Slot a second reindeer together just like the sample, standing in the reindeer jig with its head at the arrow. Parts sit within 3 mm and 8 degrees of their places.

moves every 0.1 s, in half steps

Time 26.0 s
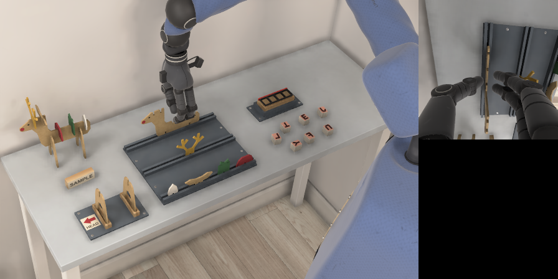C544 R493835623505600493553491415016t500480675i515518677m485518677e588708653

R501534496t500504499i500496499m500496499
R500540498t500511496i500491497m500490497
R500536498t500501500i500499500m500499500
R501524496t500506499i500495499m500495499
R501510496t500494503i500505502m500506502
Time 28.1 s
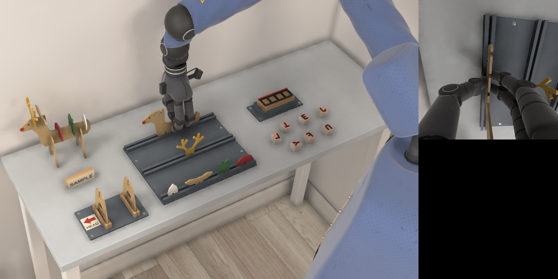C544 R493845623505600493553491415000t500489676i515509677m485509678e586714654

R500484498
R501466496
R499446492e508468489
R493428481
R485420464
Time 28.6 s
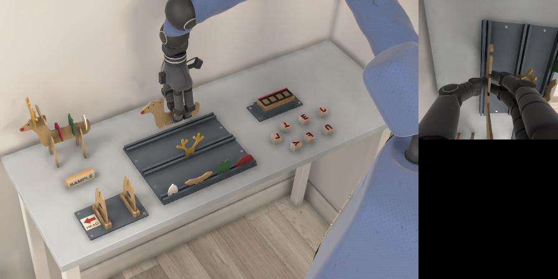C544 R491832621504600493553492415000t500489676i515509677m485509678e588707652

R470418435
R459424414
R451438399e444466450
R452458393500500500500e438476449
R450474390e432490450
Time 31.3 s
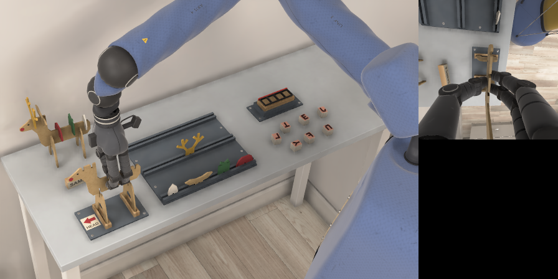C544 R455822546505599491553490416000t500489676i515509677m485509678e540704612

R500526498
R500524498
R501522496
R501518496
R500512498
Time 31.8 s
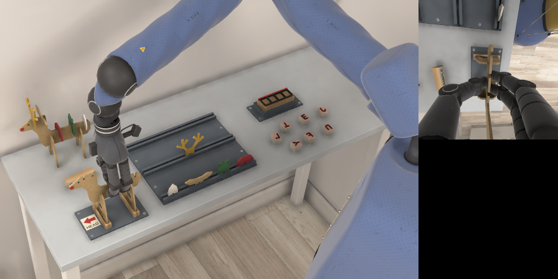C544 R455829546505599491553490416000t500489676i515509677m485509678e538708613

R500504498
hold
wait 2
Rt500523487i500482491
Rt500512495i500491496m500490496
Rt500499500i500500501m500500501
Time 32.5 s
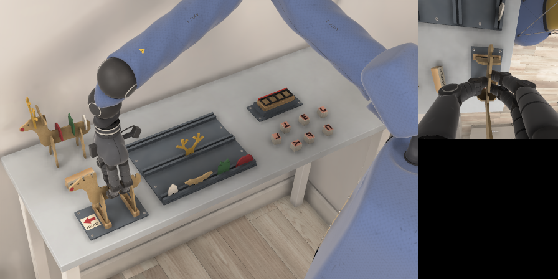C544 R455829546505599491553490416000t500489676i515509677m485509678e538708613

Rt500498500i500502500m500502500
Rt500497500i500503500m500503500
Rt500497499i500503499m500504499
Rt500495500i500505500m500506500
Rm500505500
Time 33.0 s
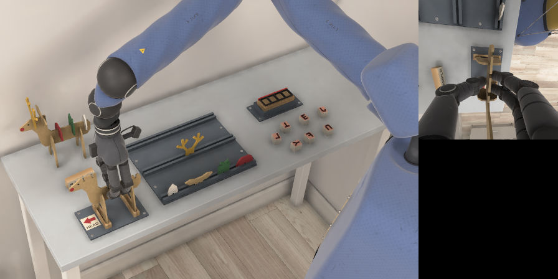C544 R455829547504599491553490416007t500484676i515514677m485514678e538709613

Rt500497501
Ri500502500
hold
hold
R500494498
R501486496
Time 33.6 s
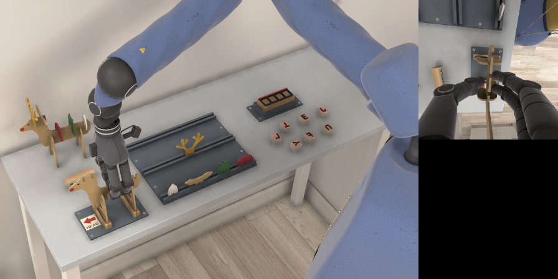C544 R455829547504599491553490416014t500481676i515517678m485517678e538708613

R501468496e505482493
R502454498t500497500i500503500m500503500e509474491
R504452499e513474496
R510458501
R525470511
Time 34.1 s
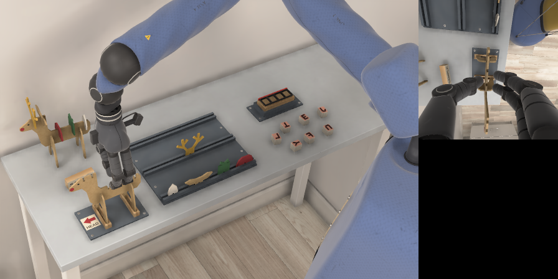C544 R457818547504600491553490416019t500478677i515520678m485520678e542701612

R545486522500502498500
R570494536
R587496544e564492563
R596496547e572490564
R598498548
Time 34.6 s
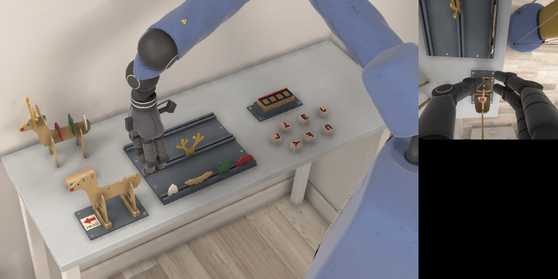C544 R478817558504600491553490416020t500478677i515520678m485520678e557698627

R598500548
R600498550
R600498550502500498500e584496554
R600498550e586494548
R598504548e586504550
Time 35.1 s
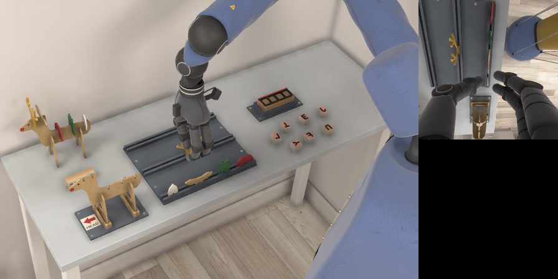C544 R505817572504600492553491415020t500478677i515520678m485520678e581698643

R598514548e586514550
R598530550e586524550
R596546549503500496500
R593556547
R583558540
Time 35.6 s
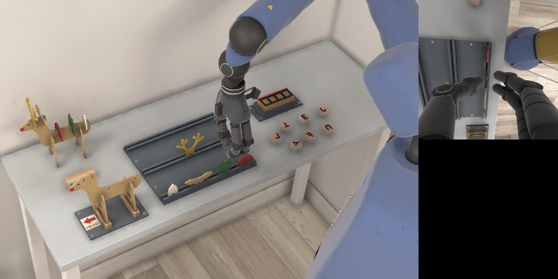C544 R531829586505600493552491415020t500478677i515520678m485520678e604705657

R567548529e556538534
R548536521e541526524
R527520512
R514510504
hold
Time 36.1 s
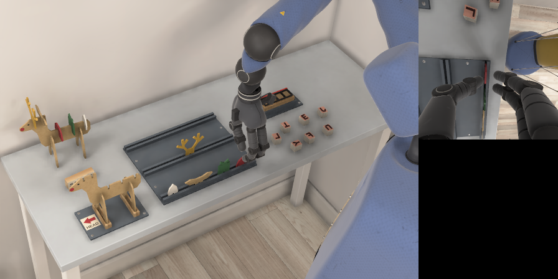C544 R541837591505600493552491415020t500478677i515520678m485520678e613711663

hold
R500498498
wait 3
Rt500502500i500499500m500498500
R500500500t500508497i500495498m500494498
R500508502502500502500t500503499i500498500m500498499
R500518500t500508497i500493498m500493498
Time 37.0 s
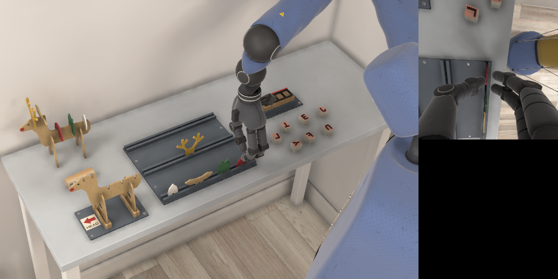C544 R541838592504600493552492415011t500483675i515517677m485517677e613712663

R500524498t500499501i500501501m500500501
R500526498t500505499i500497499m500496499
R500520498t500496502i500502501m500503501
R501508496t500496502
R501500496i500502501
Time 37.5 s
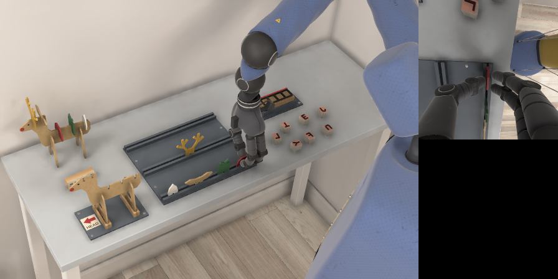C544 R541844592504600493552492415012t500482676i515517677m485517677e611716664

hold
R500498498t500504500i500497501m500497501
Rt500505500
Rt500505500i500496500m500495500
Rt500505500i500494500m500494500
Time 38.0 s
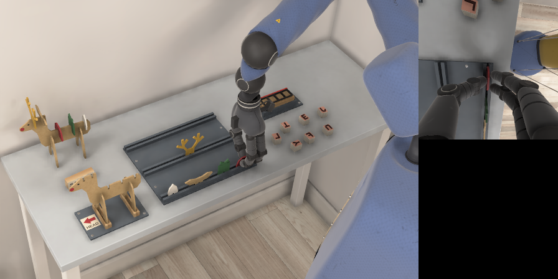C544 R541844592504600493552492415005t500486677i515514678m485513678e611716664

Rt500505500m500494500
Rt500505500i500495500m500495500
Rt500505498i500496498m500496498
Rt500515492i500489494m500488494
Rt500524486i500481490m500481490
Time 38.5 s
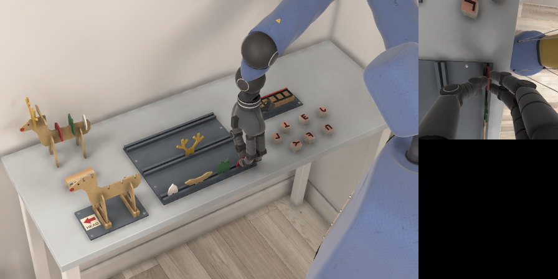C544 R541844592504600493552492415000t500489676i515510678m485510678e611716664

Rt500527485i500479490m500479490
Rm500479489
Rt500525486
hold
Rm500479490
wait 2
R501494496
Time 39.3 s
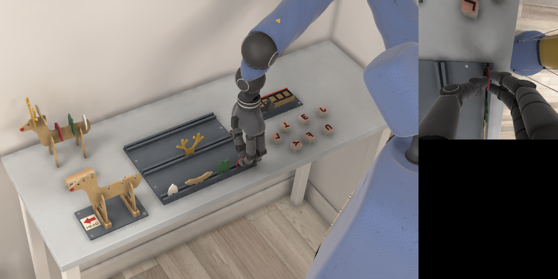C544 R541844592504600494553492415000t500490676i515510678m485510678e611716664

R501490496
R500476498e514486498
R498460498e519476494
R495444493500504500500e519470491
R485434488500508500500e512466487
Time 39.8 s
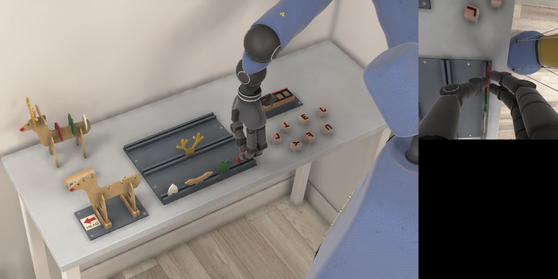C544 R540836591504600493552492415000t500490676i515510678m485510678e614711662

R466428479500516500500e493462479
R446426468500526498500e473462476
R429428458500536498500e454462469
R418428452500542498500e442462464
R412436450500546500500e438468463
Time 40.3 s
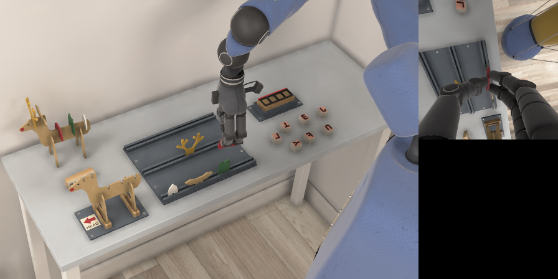C544 R525817583503600493527492404000t500490676i515510678m485510678e604699654

R412446450500546500500e436478465
R412462450498544500500e432488465
R410476449498546500500e426496464
R412488450500546502500
R412494448502546502500
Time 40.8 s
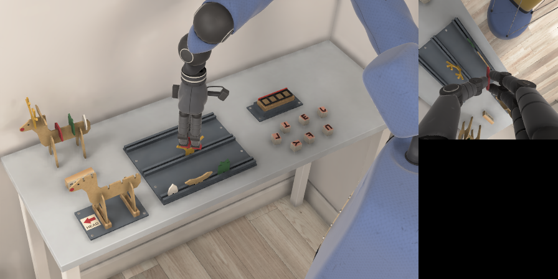C544 R500808570500600492483492402000t500490676i515510678m485510678e583695642

R412496448500546502500
R410498447500546502500e423512459
R412498450500544502500e426510454
R414498450500544502500e426514452
R414500450502544502500e428518452
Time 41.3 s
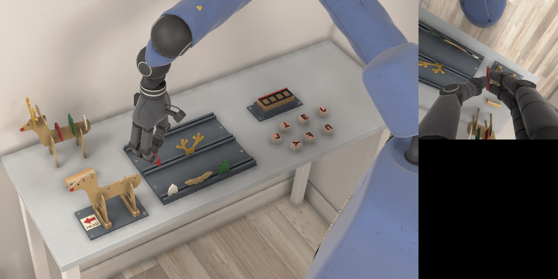C544 R476807556498600493444493418000t500490676i515510678m485510678e561697629

R414498452502544502500e430518448
R421500455500542502500e436518449
R431498458500536502500
R448498469502528502500
R465498477502518502500e476496468
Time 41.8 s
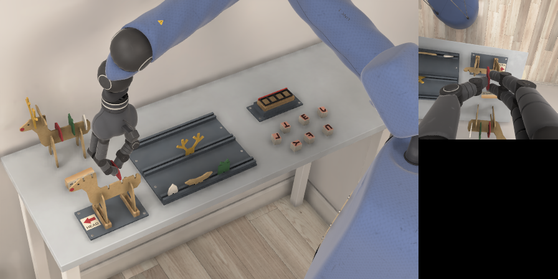C544 R455808545496600495418494443000t500490676i515510678m485510678e545700615

R480500487500510502500e491484475
R491502493500506502500e498486484
R498502498e501496496
hold
hold
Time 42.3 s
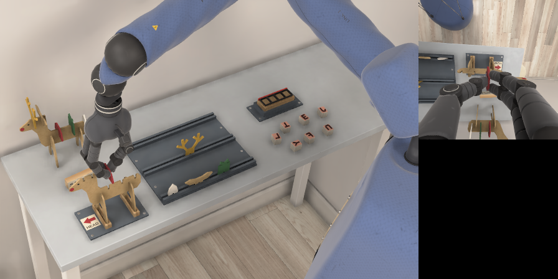C544 R453808544495600495415493447000t500490676i515510678m485510678e544697611

hold
hold
R500500498500500502500
R500506500499500504500
R500514500499500504500
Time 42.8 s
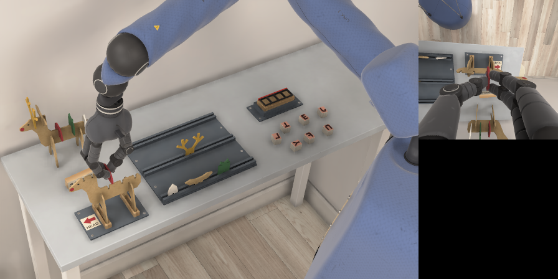C544 R452809544493600494415491447000t500490676i515510678m485510678e545698613

R500520500497500504500
R500524498
R500526498500500502500
R501526496
R501524496
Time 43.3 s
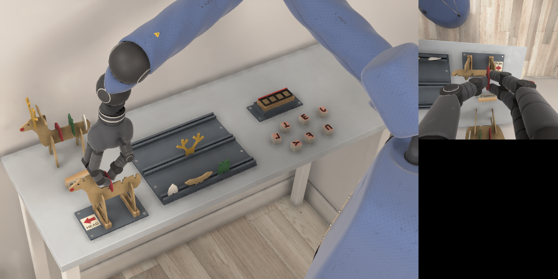C544 R452817544491599493416489448000t500490676i515510678m485510678e544703616

R500522498e494512501
R500520498
R501512496
R501504496
R500502498
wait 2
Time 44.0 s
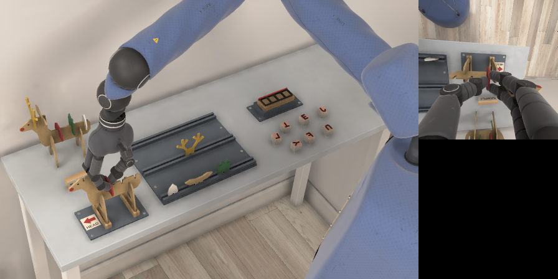C544 R452820545491599494416489447000t500490676i515510678m485510678e543705616

R500498498
hold
hold
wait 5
Rt500518491i500485494m500485493
Rt500505498i500496499m500495499
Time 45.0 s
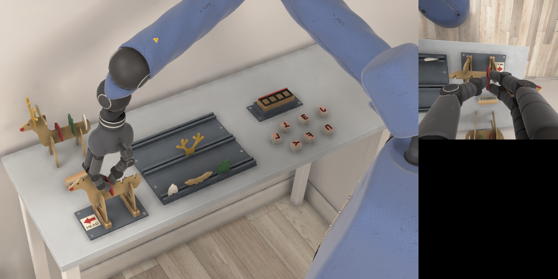C544 R452820545491599493416489447000t500490676i515510678m485510678e543705616

Rt500499500i500501500m500501500
Rt500498500i500502500m500502500
Rt500497499i500503499m500503499
Rt500496500i500504500m500504500
Rt500493501i500505500m500506500
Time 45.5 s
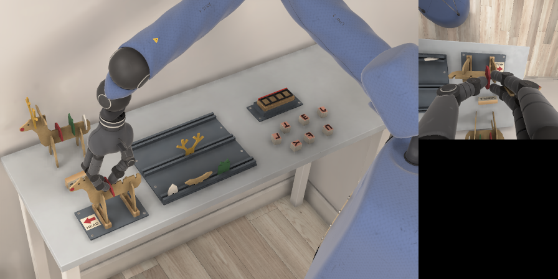C544 R452820545491599494416489447006t500486675i515515678m485514678e543705616

Rt500492501m500504500
Rt500492501
hold
Rt500495501
Rt500496502
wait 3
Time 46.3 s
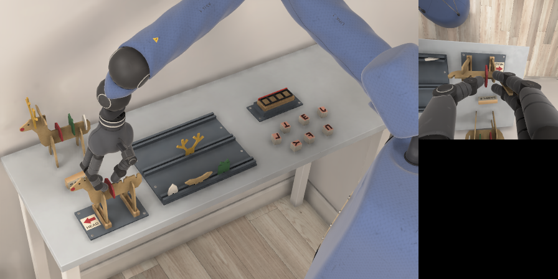C544 R452820545491599494416489447015t500480676i515518678m485518678e543704616

Rt500498501
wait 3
R501496496t500499501
R501488496
R500466498t500500501
R502448498500498500500t500499500i500503500m500503500
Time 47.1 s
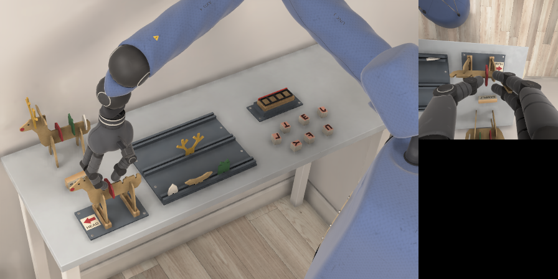C544 R452817545491599494416489447016t500479677i515518678m485518678e544703616

R506448499500494500500t500499499
R510460501500490500500
R521474507502476500500e522478505
R537488513502460500500e528478514
R548496519502446498500e533482523
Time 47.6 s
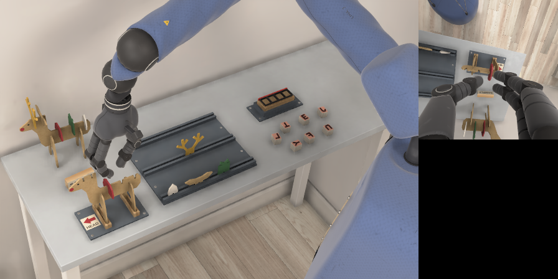C544 R457808547492599493427489432020t500478676i515521678m485520678e550696617

R554498521500438498500e537482523
R556500522500436498500e539482523
R556506522502436500500e535484521
R556518522502436498500e530490520
R556536520502434498500e522498519
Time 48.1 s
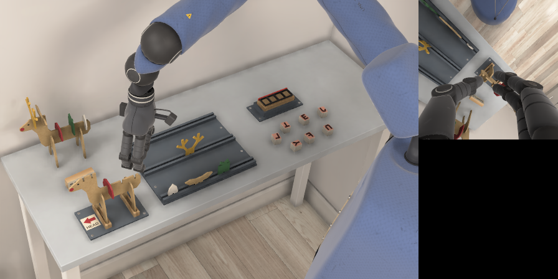C544 R472810553497600491478490403020t500478676i515521678m485520678e560691623

R556558522502436498500e513510520
R556572522502436498500e505518521
R554578519500438498500e500522518
R550576519502442500500e498520516
R543562514502454500500e496520512
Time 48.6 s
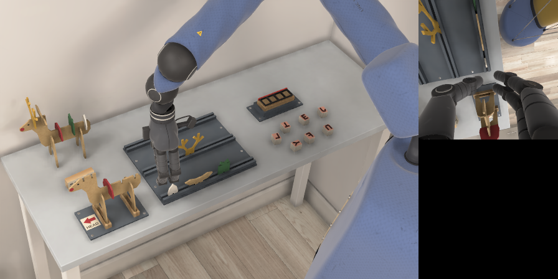C544 R487830559503600492536491407020t500478676i515521678m485520678e562694628

R531544510500466500500e497516510
R520526505500478500500e497510506
R510510501502490500500e497506504
R504502499502496500500
hold
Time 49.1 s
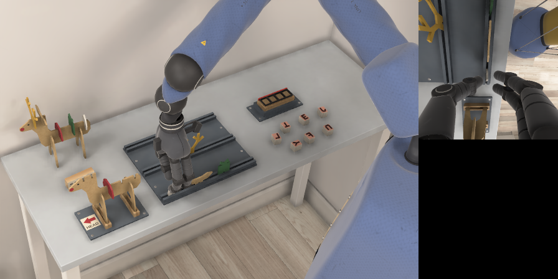C544 R492837561504600493553492416020t500478676i515521678m485520678e562696629

hold
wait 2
R499500496t500502499i500498499m500498499
R499504496t500508497i500493498m500493498
R499516496t500503499i500498499m500498499
R501526496500502498500t500509497i500493498m500493498
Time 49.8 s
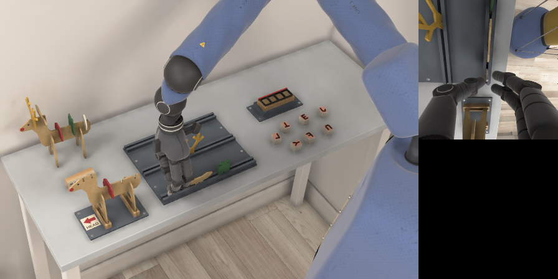C544 R492838561504600493553492416011t500483675i515516677m485516677e561697629

R501532496t500498502i500501501m500501501
R500528498t500502500i500498500m500498500
R502520498t500495502i500503501m500503501
R500510498t500497501i500502501m500502501
hold
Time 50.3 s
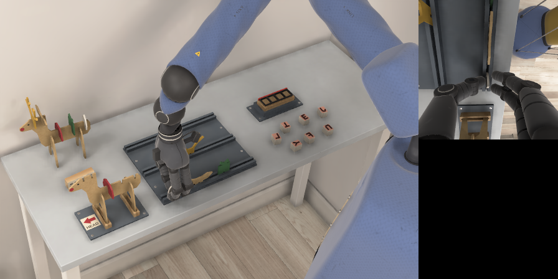C544 R492845561505600493552491415012t500482676i515517677m485516677e557702630

Rt500499501
Rt500503500i500497500m500497500
Rt500504500i500496500m500496500
Rt500505500i500495500m500496500
Rt500504500i500496500m500496500
Rt500504500i500495500m500496500
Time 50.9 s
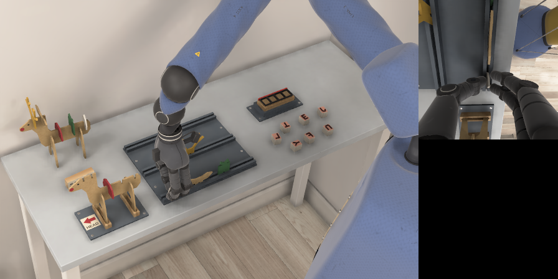C544 R492845561505600493552491415005t500486676i515513678m485513678e557702629

Rt500504500i500495500m500496500
Rt500499500i500495500m500495500
Rt500501500i500499500m500499500
Rt500511495i500493496m500493497
Rt500522489i500486493m500487493
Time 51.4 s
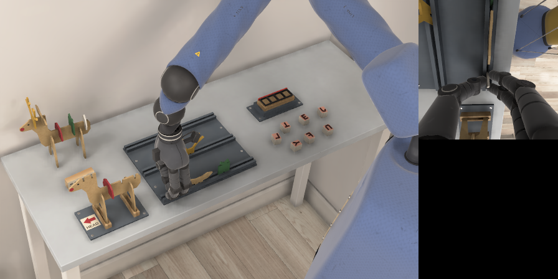C544 R492845561505600493552491415000t500487677i515510678m485510678e557702629

Rt500527485i500480490m500481490
hold
Ri500480490m500481491
Rt500520490i500484493m500485493
Rt500518492i500486494m500487495
R503496496
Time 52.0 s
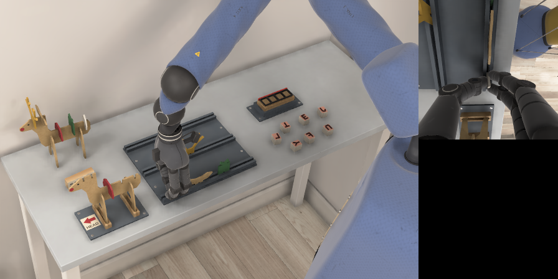C544 R492845561505600493552491415000t500489676i515509678m485509677e557702630

R503492496m500487494
R501484496t500519490i500485493m500486493e506490499
R499462496500504500500t500522488i500483492m500484492e515478496
R495440495500510500500t500521489i500484492m500485492e523470497
R489424494500524500500t500517492i500486494m500487494e528470502
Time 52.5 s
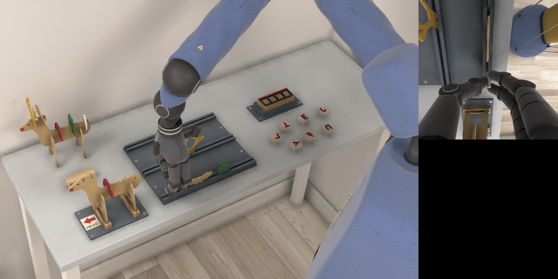C544 R491838561505600493549492413000t500489676i515509678m485509678e561697629

R479416493498540500500e528474504
R471416490498554500500t500519491i500485493m500485493e522478503
R467422487498562500500t500521489i500483492m500483492e516484502
R467438487498564500500t500524487i500481491m500481491e508496503
R467456487498564500500t500525486i500480490m500480490e499506504
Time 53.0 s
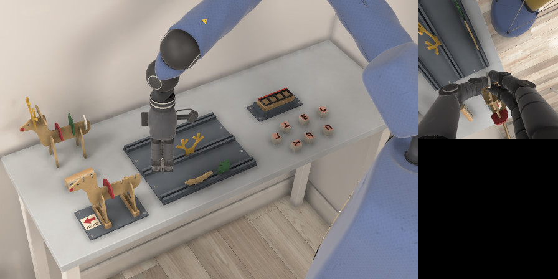C544 R484817559500600490502490400000t500489676i515509678m485509677e566691629

R467476487498564500500e491516505
R467490487498564500500e483524504
R465498487498566500500e479526503
R467498487498564502500e480524501
R469498488500562502500e480522501
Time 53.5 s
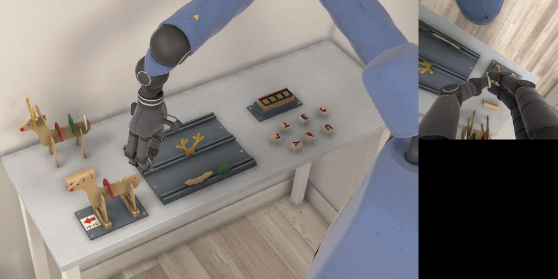C544 R474814556494599490444489418000t500490676i515509677m485509677e562696629

R471500488498558502500e480522499
R475500489498548502500
R483502492500536500500
R491502495500522500500
R495502495
